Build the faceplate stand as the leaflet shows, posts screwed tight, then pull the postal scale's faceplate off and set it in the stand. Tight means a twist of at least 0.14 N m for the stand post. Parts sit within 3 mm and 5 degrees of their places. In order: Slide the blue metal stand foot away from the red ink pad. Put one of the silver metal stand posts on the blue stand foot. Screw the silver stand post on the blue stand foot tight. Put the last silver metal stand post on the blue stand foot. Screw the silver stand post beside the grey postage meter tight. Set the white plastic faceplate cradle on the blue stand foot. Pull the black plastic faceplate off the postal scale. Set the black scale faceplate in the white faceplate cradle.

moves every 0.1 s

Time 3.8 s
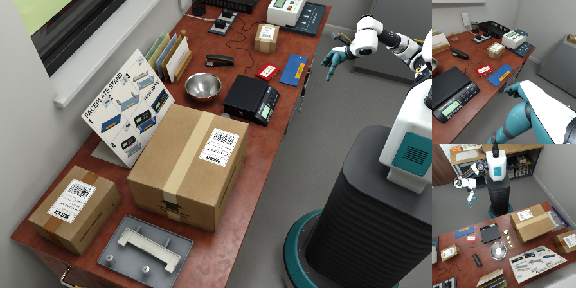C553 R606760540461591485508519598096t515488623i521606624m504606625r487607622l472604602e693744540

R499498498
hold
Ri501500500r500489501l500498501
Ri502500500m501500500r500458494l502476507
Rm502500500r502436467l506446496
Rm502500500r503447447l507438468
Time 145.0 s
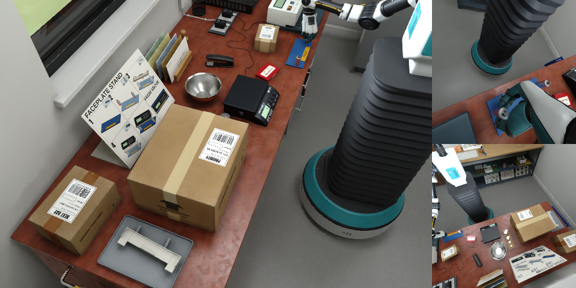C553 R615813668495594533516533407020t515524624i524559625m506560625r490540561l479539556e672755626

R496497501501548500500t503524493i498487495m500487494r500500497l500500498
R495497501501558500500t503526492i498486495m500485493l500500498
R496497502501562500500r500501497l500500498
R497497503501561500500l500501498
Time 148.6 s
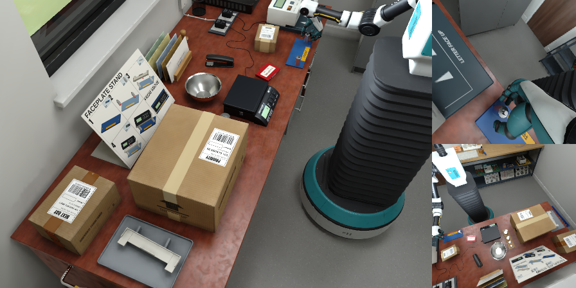C553 R616813669466594501594534494041t515518624i524575625m505574625r490541560l478539555e671759620

R500498499500493500500t500503500i499499500l500500503
R499498500500482500500r500500504
R498498501500466500500l501500502
R498498503500451501500i500499500r500500502
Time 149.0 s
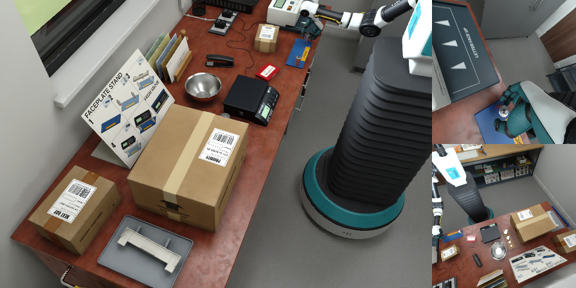C553 R615813669467594490591534524038t515521624i524574625m506573625r490540565l479539558e672759619

R498497503500442501500r500500502l501500502
R498498503501439501500r500500501
R497498502501439501500l500500501
R497498501500439501500
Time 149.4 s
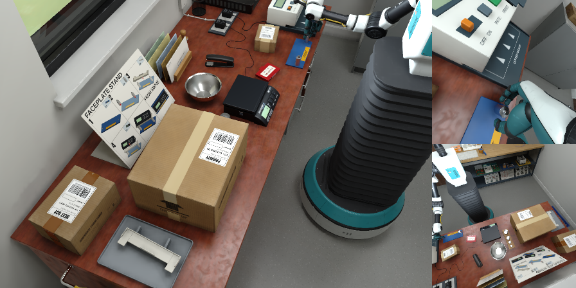C553 R615813670485594468542535584038t515521624i524573625m506573625r490540566l479539559e679762619

R496498500500439500500
R496498499500439500500
R496498498500438501500
R496498497500438501500
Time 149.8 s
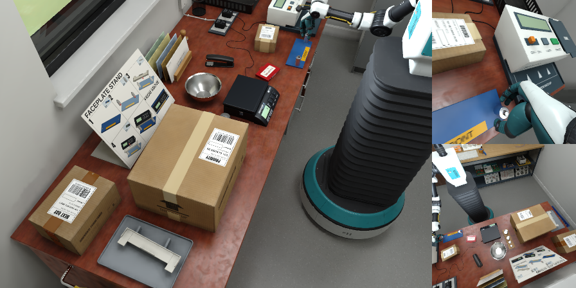C553 R614813670514593467464536586038t515521624i524573625m506573625r490540566l479539559e686761622

R497499496500439501500
R497498496500442501500
R498498496500442501500
R498498495500441501500
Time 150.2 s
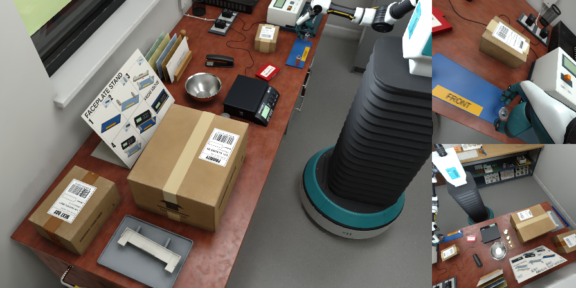C553 R614813669533594487412535533038t515521624i524573625m506573625r490540566l479539559e688759626

R500498495500442501500
R501498495500442501500
R501498495499442501500
R502498495499441500500
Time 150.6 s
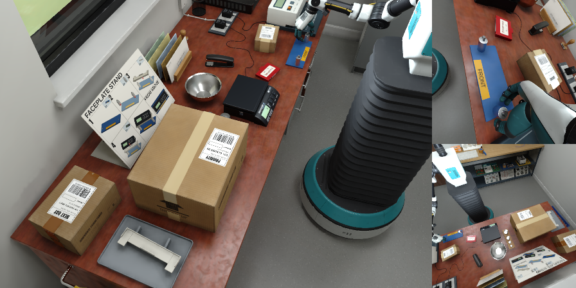C553 R614813669531594514415534459038t515521624i524573625m506573625r490540566l479539559e684756629

R503498495500441501500
R504498495500440501500
R504498497500440501500
R504498498500439500500
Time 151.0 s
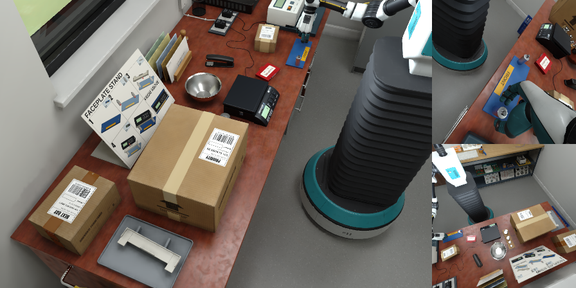C553 R614813668513594531464533413038t515521624i524573625m506573625r490540566l479539559e677755629

R505498499500443500500
R504498499500453500500
R503498500500467500500
R502499499500482500500
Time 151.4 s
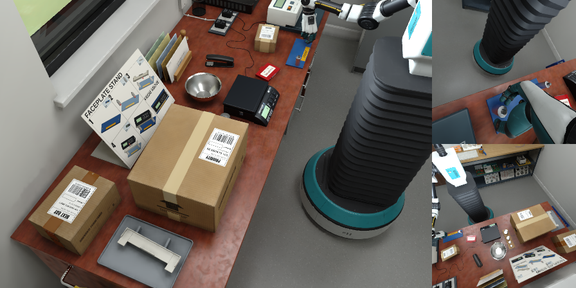C553 R615813668491594532525533409038t515521624i524573625m506573625r490540566l479539559e671754626

hold
hold
Rt500502500i500498500m500497500
Rt500504500i500495500m500495500
Rm500495500
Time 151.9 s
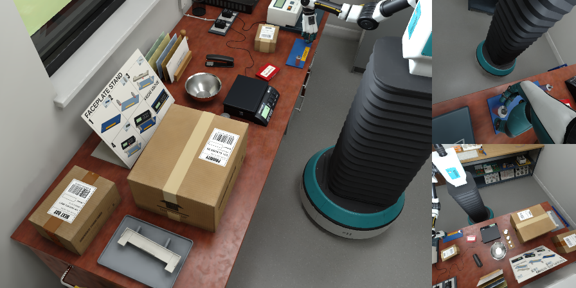C553 R615813668489594531530533411032t516523624i524570625m506570626r490540566l479539559e671755626

Rt499504500i500495500m500494500
Rt499504500i500495500m500495500
Ri500495500m500494500
Rt500499500i500495500m500494500
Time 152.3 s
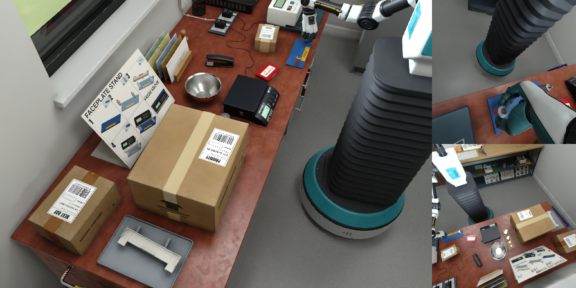C553 R615813668489594531530533410024t515526624i524565625m506563626r490540566l479539559e671755626

Ri500498500m500494500
Ri499500500m500494500
Rt501508499i499496499m500497498
Rt502519496i499491498m499492496r500500497l500501498
Rt502526492i499488496m499489493l501500497
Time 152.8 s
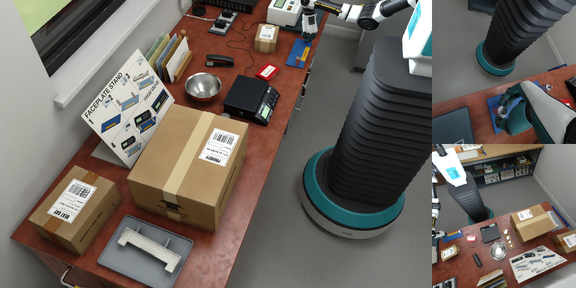C553 R615813668489594531530533410020t515527624i524563626m506560626r490540565l478539558e671755626

Rt501519495i499491497m499491496r500500497l501501497
R501498499501508500500t501519495i498489497m500490496r500500497l501501498
R501498499501520500500i498489497r500500497l501500498
R500499499501536500500t502520494r500500497l500500498
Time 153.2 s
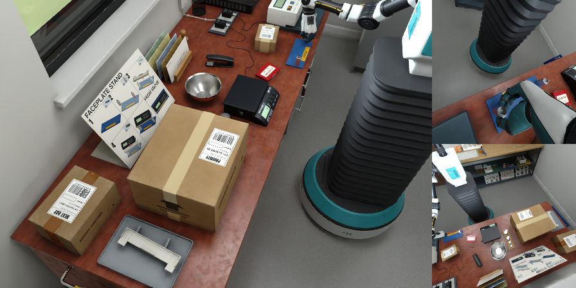C553 R615813668495594533513533407019t513527624i524562626m506560625r490540561l479540555e671754626

R499499500500550499500t504523493i498488496m500488495r500500497l500500498
R499499500500559499500t505526491i498487495m500487494l500500498
R499499501501561499500t506528490i497487495m499486494r500501497l500501498
R499499501501561499500l500501498
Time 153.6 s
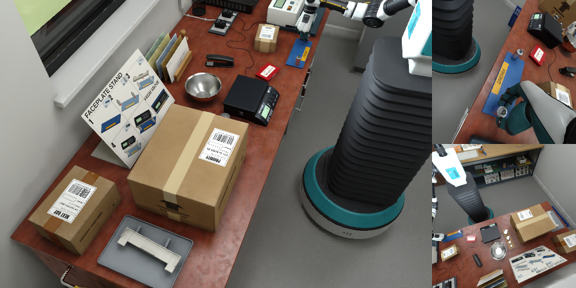C553 R614813668518594528451533420019t513527624i525561625m506560625r491540559l479540553e678754629

R499499501501560500500
R499499501501559500500m500487494r499501499l500501499
R500499501501559499500
R501499501500558499500
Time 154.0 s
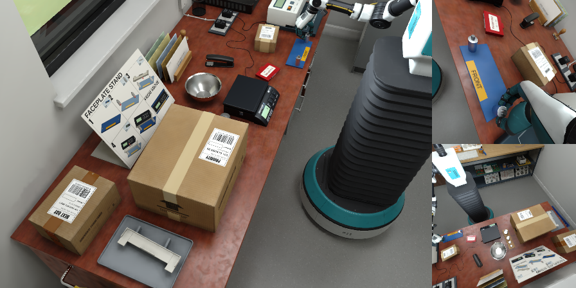C553 R614813669533594506408534480019t513527624i523562625m505559625r490541557l478542552e686756630

R501499501500559499500i498486495r500502499
R502499501500559499500
R502499500500559499500
R502499499500560498500
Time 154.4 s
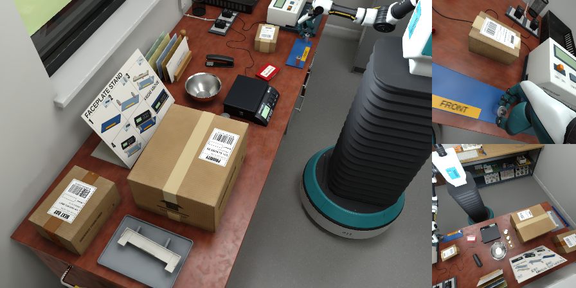C553 R615813670525594477428534561019t513527624i523562625m505559625r490543556l478542551e690759627

R502499499500560498500
R502499498500561499500
R502499498499561499500
R502499497499561499500
